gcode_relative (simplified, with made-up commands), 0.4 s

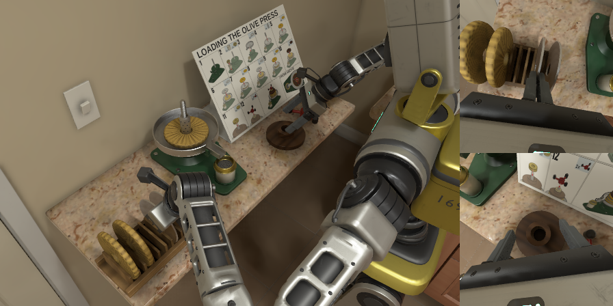R 381 -169 73, 54 35 -77, 54 -84 0, 84. L 439 336 122, 51 -7 -86, -12 -99 0, 4. Base. Camera 35 668 827, 39 -58 -71, -83 -55 -1

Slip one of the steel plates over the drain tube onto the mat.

T2 G91 G1 X-2.0 Y0.7 Z42.0 A0.0 B-1.9 C0.0 S0.0
